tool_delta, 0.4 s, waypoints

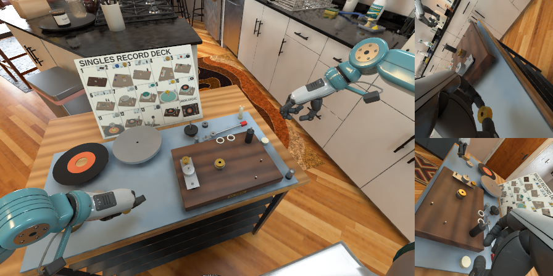R 270 389 417, 0 100 0, -99 1 13, 10, tips 17 29 106, 18 64 108, 6 43 74. L -216 493 181, -14 96 23, -87 -1 -49, 10, tips 17 -29 107, 18 -64 108, 6 -45 63. Base. Head -18 49. Camera 561, 0 75 66, 100 0 0

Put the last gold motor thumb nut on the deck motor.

R500500500500500500501t500500500i500500500m500500500 L501401474492500471490t501493497i502509496m500500500
